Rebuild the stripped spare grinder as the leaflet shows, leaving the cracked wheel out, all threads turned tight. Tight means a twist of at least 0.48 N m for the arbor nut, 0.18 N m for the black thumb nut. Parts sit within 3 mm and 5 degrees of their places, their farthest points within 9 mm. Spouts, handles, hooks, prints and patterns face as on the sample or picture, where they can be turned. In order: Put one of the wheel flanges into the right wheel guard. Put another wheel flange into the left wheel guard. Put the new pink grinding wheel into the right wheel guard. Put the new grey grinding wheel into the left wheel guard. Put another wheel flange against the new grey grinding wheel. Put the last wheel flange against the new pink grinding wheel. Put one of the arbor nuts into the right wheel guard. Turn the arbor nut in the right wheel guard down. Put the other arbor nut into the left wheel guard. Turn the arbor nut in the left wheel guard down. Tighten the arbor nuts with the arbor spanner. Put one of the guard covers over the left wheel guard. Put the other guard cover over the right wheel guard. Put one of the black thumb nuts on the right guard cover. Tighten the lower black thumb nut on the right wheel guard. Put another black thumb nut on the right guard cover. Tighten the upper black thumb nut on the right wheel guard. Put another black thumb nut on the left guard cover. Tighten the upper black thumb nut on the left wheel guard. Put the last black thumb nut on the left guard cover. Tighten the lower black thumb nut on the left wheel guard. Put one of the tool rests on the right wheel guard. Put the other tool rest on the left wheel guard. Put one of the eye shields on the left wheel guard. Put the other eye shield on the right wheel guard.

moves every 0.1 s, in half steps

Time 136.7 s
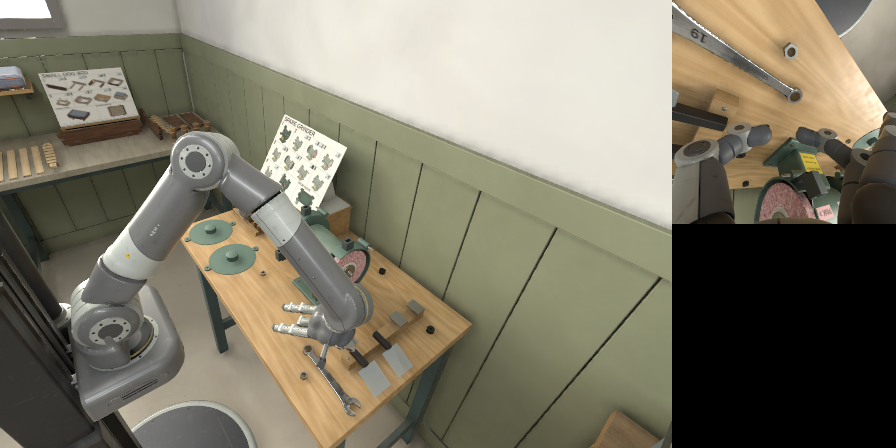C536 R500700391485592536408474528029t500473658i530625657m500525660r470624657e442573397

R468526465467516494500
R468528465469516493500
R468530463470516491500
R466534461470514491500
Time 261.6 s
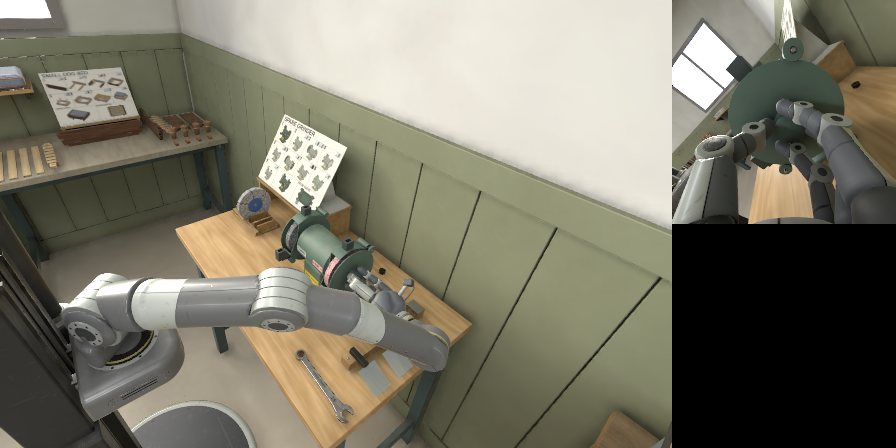C536 R524678426443504582559571538037t500476674i530499676m500537679r470499676e481623357

hold
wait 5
R494498505
R489498512
R490498515
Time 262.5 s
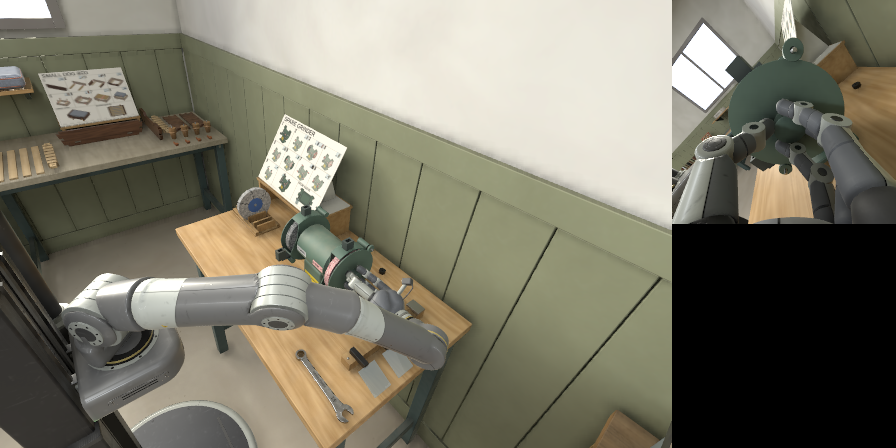C536 R523678428443504582559571538037t500477674i530499676m500537679r470499676e480622358

R492498511
R495498507
hold
Ri500505502m500466487r500508503
hold
Rt500516494i500504502m500477495r500506503
R497500505500500500500t500505498i500501501m500490498r500502501
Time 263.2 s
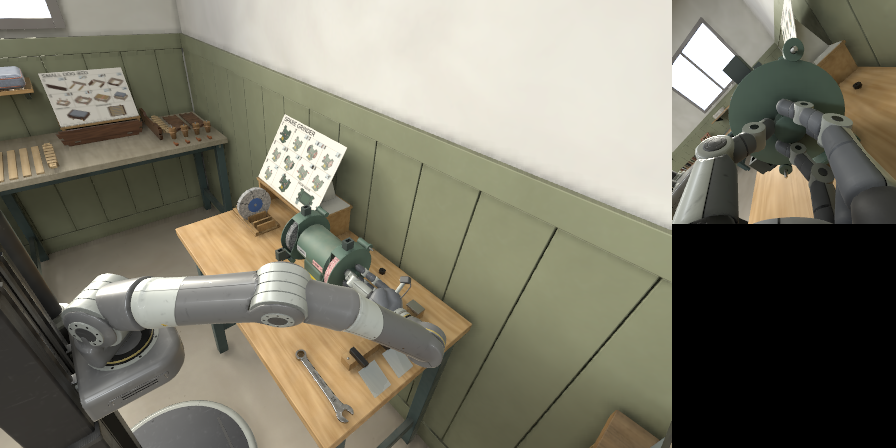C536 R523678428443504582559571537037t500477674i530499676m500538679r470499676e480621358

R497502508t500499500i500501500m500501500r500501500
R499502509t500497500i500502500m500501500r500502500
R499504509t500497500i500504500m500503500r500504501
R501504508t500496500i500506501m500504500r500507501
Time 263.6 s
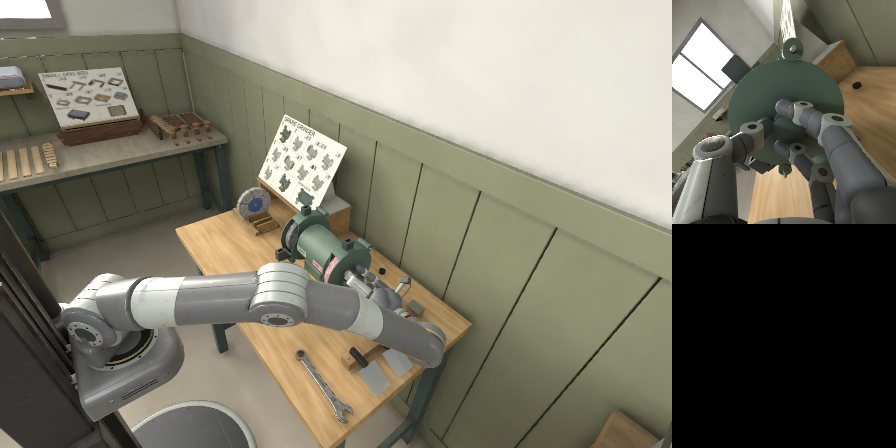C536 R523678429443504582559571537042t500474674i530498674m500539680r470498675e480621359

R501504508t500486501i500523502m500510499r500523502
R501506508t500474501i500546503m500516499r500546503
R503506507t500469500i500550503m500513499r500551503
R509504501t500471499i500543500m500506499r500548502
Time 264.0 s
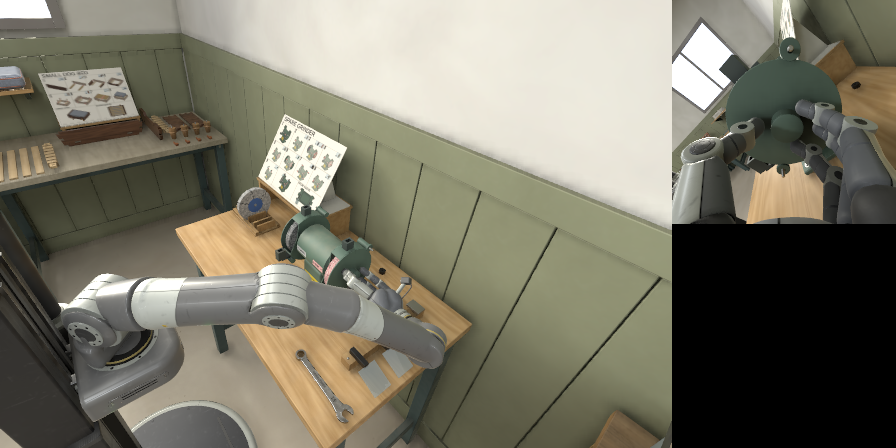C536 R524679429443504582559571537072t500457675i530533677m500553679r470531677e481623359

R512500486t500477499i500516500m500499499r500519500
R516500477t500495500i500500501m500495499r500501501
R518502478t500509501i500493502m500494500r500493502
R511502488t500516501i500493501m500493500
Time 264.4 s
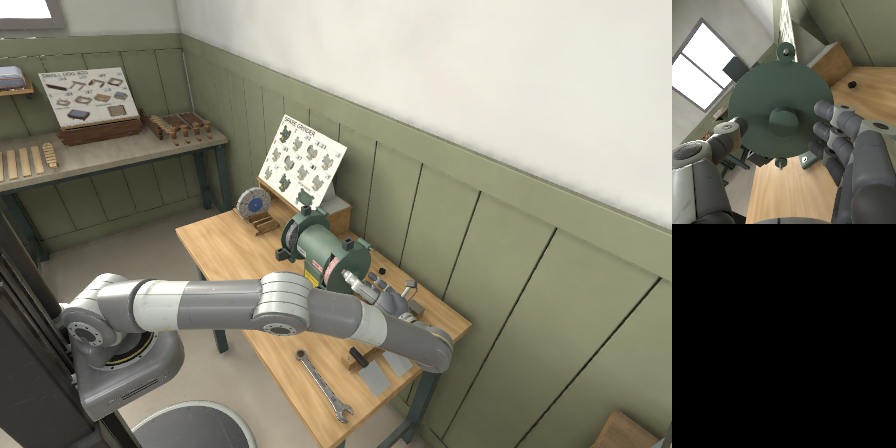C536 R527679426443504582559571537086t500441675i530546677m500551678r470547677e482626357

Rt500514501m500492500r500496501
R498498499
Rt500505500
Rr500499500
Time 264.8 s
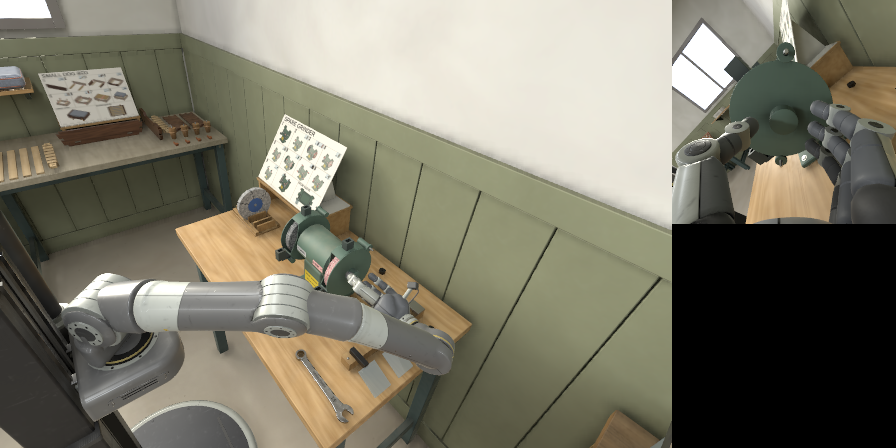C536 R527679425443504582559571537066t500454676i530543678m500543678r470543678e482627357

R498500499 B501500500
R495500497 B503500500
R492500494 B506500500
R489500492 B508500500
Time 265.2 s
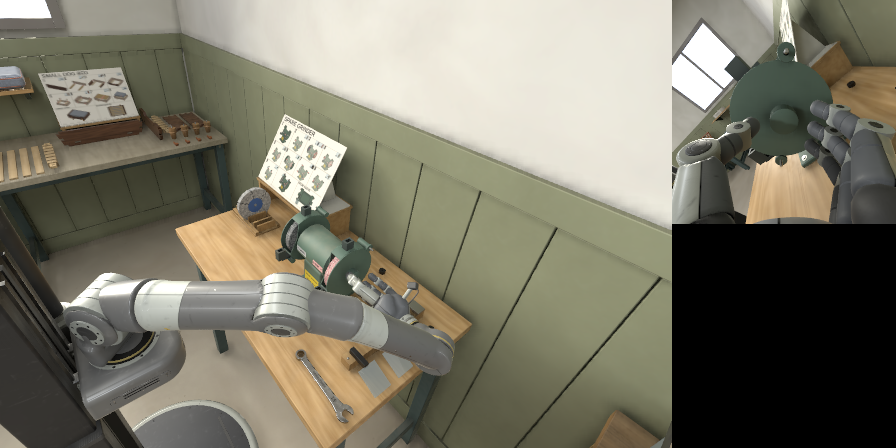C536 R527679425443504582559571537065t500455676i530543678m500543678r470543678e482626357

R485500490 B509500500
R482500487 B511500500
R479500485 B513500500
R478500482 B514500500
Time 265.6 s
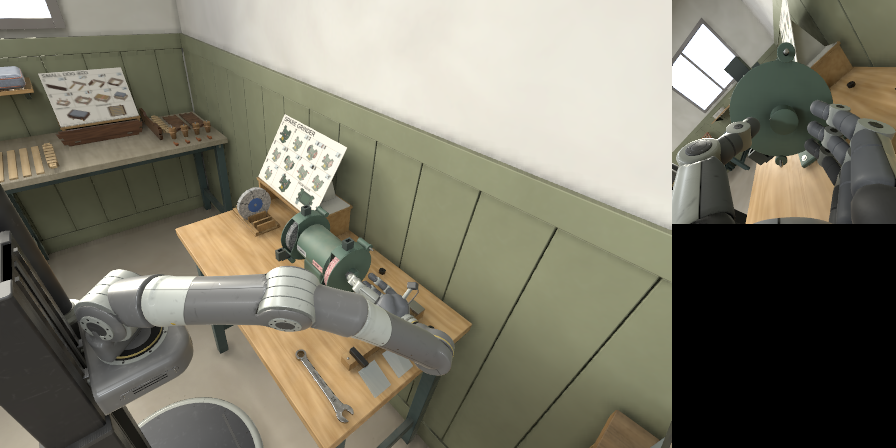C536 R527679425443504582559571537065t500455676i530543678m500543678r470543678e485622357

R477500481 B514500500
R475498483 B515500500
R475500483 B516500500
R478500482 B515500500
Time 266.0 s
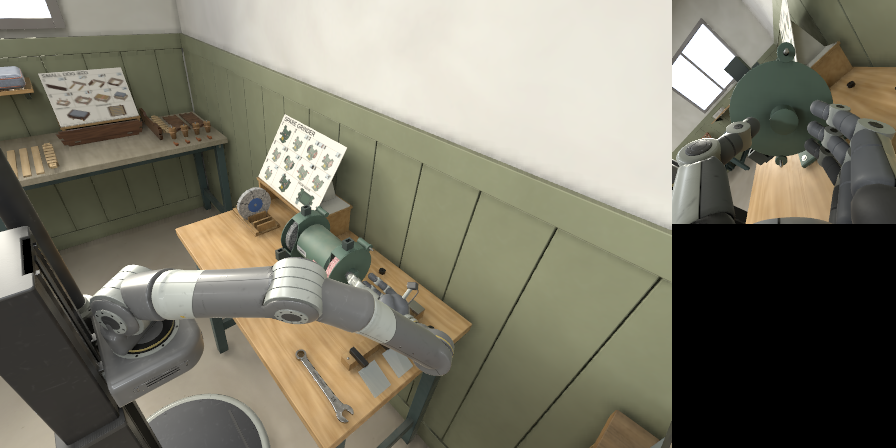C536 R527679425444504582560571537065t500455676i530543678m500543678r470543678e488617358

R478500482 B515500499
R475498483 B514500499
R479500485 B513500500
R482500487 B511500500
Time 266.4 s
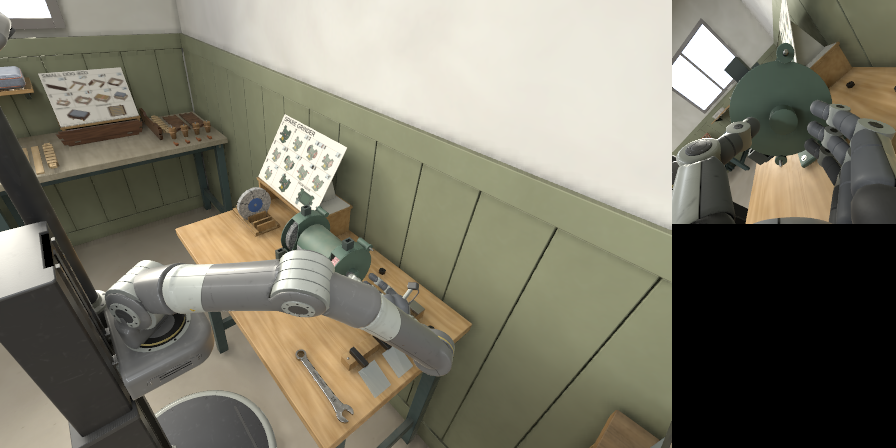C536 R527679425444504583560571537065t500455676i530543678m500543678r470543678e491613358

R485500487 B510500500
R488500489 B508500500
R490500493 B506500500
R492498497 B504500500
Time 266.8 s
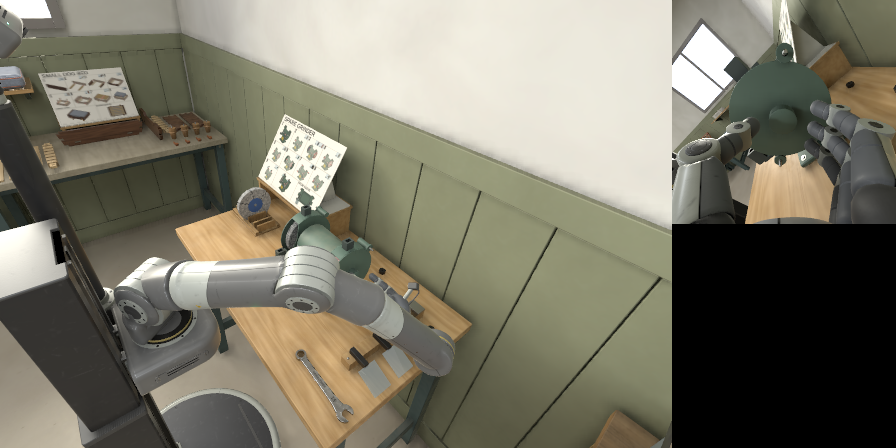C536 R527679425444504582559571537065t500455676i530543678m500543678r470543678e492611359

hold
hold
hold
R505502493491504499500t500506500i500494500m500494500r500493500
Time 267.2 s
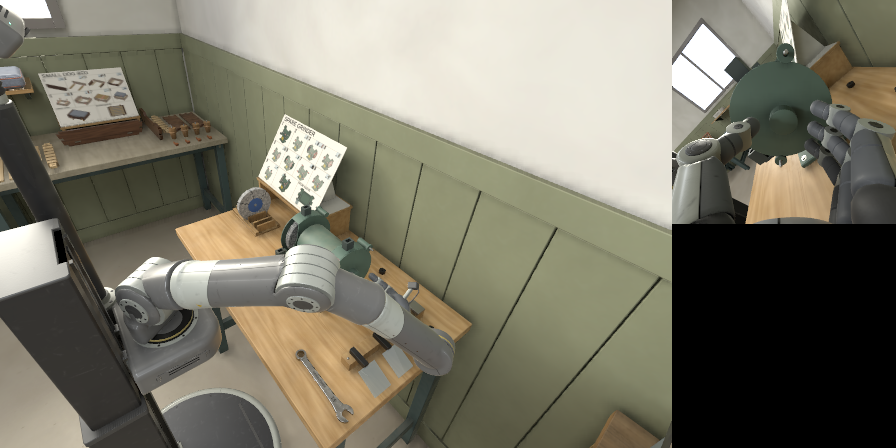C536 R527679425443504582559571537065t500455676i530543678m500543678r470543678e493611359

R508504489481508499500t500512500i500488500m500488500r500488500
R511506488476512500500m500488500r500488500
R512510489470514501500t500503500i500499500m500499500r500499500
R516512492468516504500t500508498i500497499m500497499r500496499
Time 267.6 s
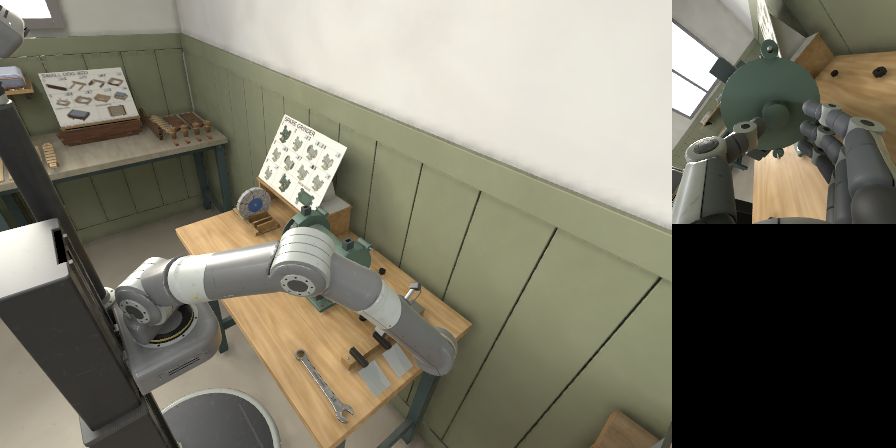C536 R530681422450519585562576519045t500464676i530533678m500532678r470532678e490603364

R515508493467518506500t500503500i500497500m500497500r500496500
R512508494468518507500t500507498m500495499r500495499
R512508494470518508500t500516496i500491499m500491499r500491498
R513506495469518510500t500501500i500498500m500498500r500499500
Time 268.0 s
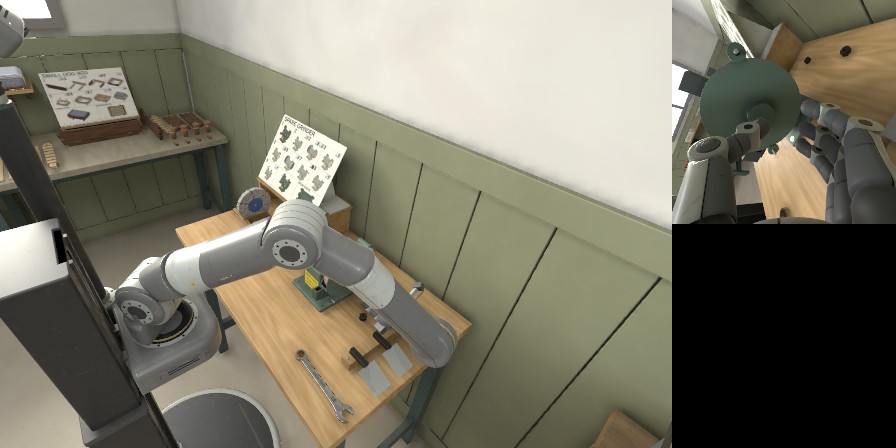C536 R533684421460537584557581492035t500471674i530529678m500529677r470528677e486594371

R511506495469518510500t500505500i500497500m500497500r500497500
R510506497470518511500t500494503i500502501m500502501r500503501
R510506497472520512500
R511506498472520512500
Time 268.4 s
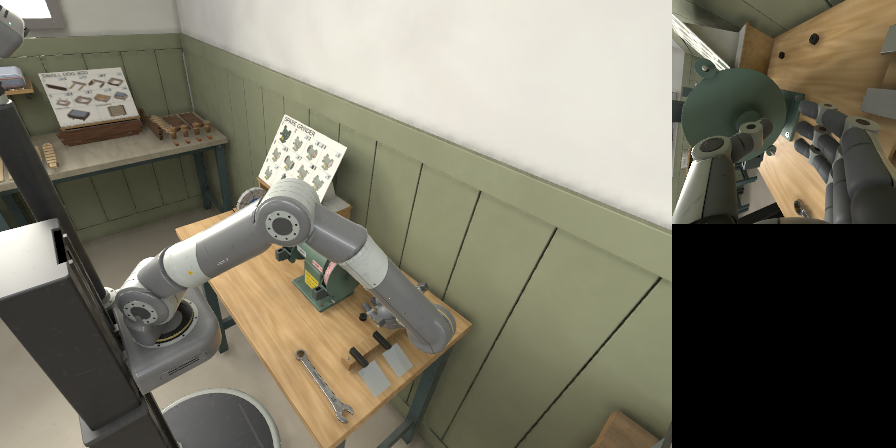C536 R536685420468552579547581465033t500472675i530528678m500528678r470527678e482588379

R510506497472520512500
R508506499474520513500
R510506500474522513500t500499500
R510508500474522513500
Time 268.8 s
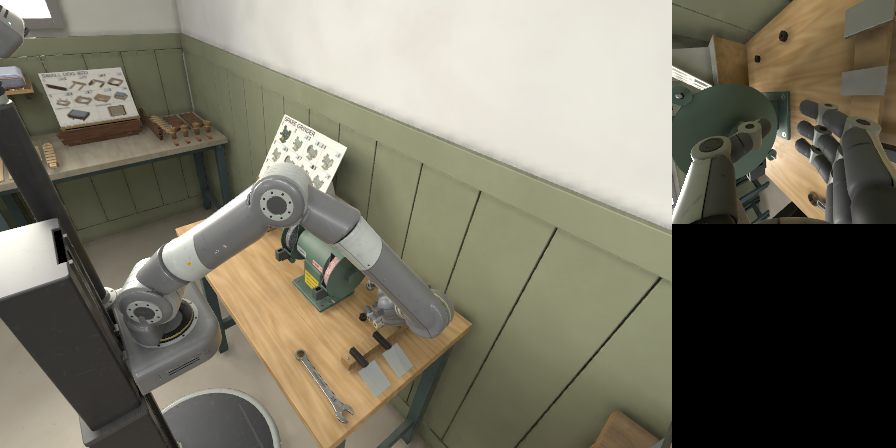C536 R538687419474565572531576443035t500470676i530529678m500528678r470528678e479584387

R509506501475522512500
R507508500475522512500
R508508503475522512500
R508508506476524513500
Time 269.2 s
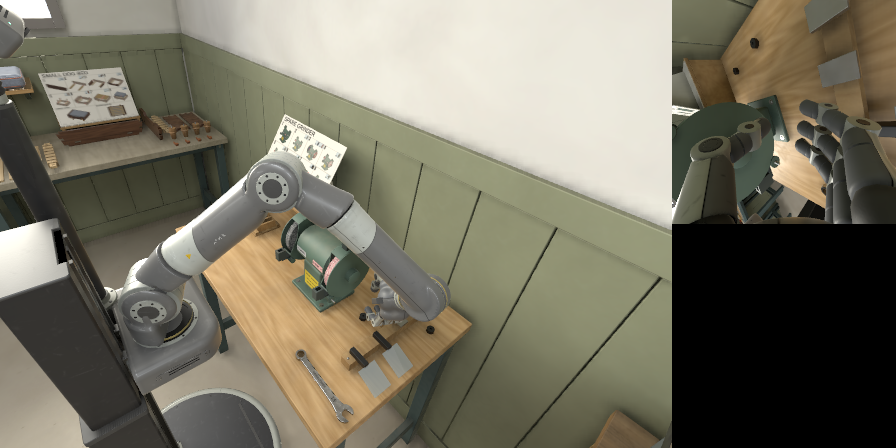C536 R540689419479575562513565425035t500469676i530529678m500528678r470528678e476581395

R507508505476524513500
R505508506475524512500
R503508510475524512500
R502510511475524512500
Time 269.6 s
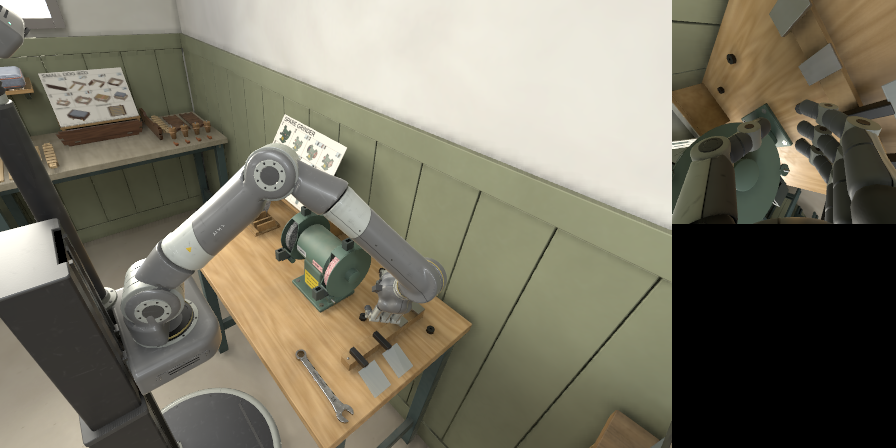C536 R542691420482584551492551414035t500469676i530529678m500528678r470528678e473580403

R502510511476524510500
R499510512476526510500
R498510510476526510500
R496510512477526508500
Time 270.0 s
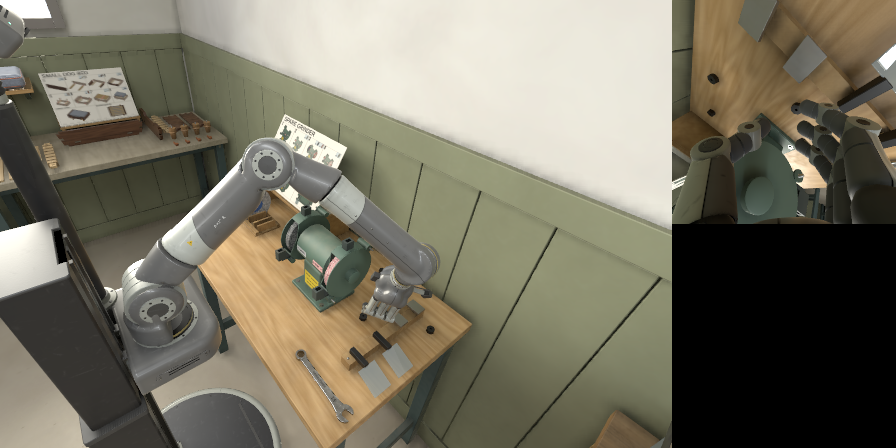C536 R541694422483591538471533410035t500469676i530529678m500528678r470528678e470581413

R496510509475526507500
R493512510475526507500
R493514510477526506500
R491514509476528503500
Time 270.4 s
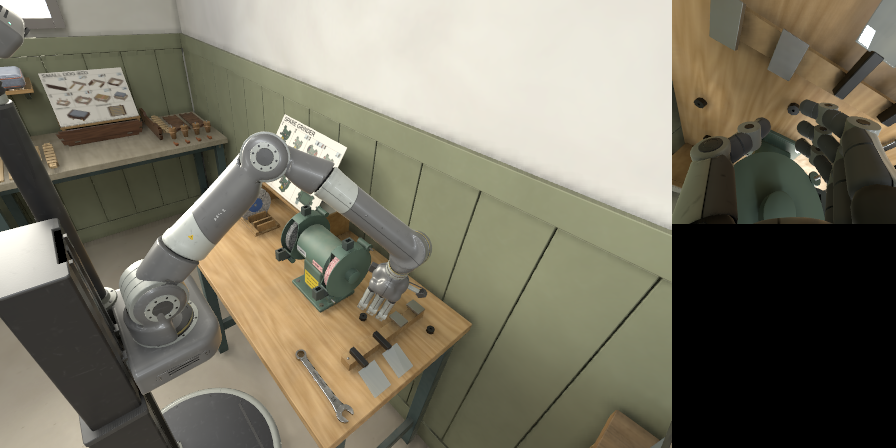C536 R540696424485596525451515414035t500469676i530529678m500528678r470528678e466582422

R490514508476528503500
R481524509479524502500
R477534508484518501500
R477538508492510501500
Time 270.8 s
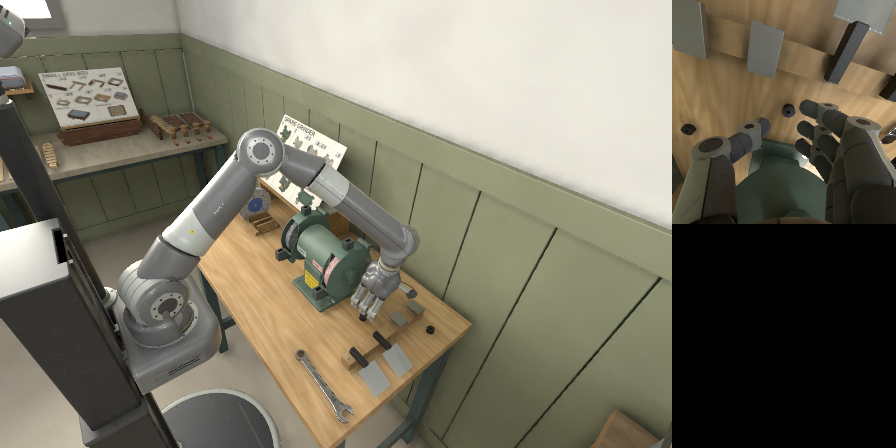C536 R537702426487598512436501423035t500469676i530529678m500528678r470528678e461585432

R479536505
R489524502
hold
hold
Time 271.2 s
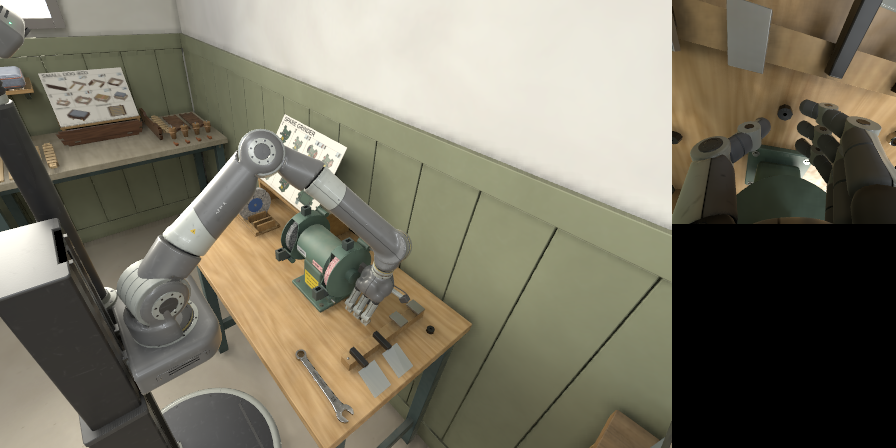C536 R534707426486598511435500424035t500469676i530529678m500528678r470528678e461586434

hold
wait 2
R498512499
R497524498498498499500
R497528498
